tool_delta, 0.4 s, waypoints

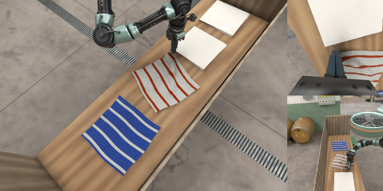R 113 663 549, 1 100 -1, 43 -1 -90, 1. Camera 1681, -4 91 42, 100 5 0

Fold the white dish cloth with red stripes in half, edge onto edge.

R470512498501499501499
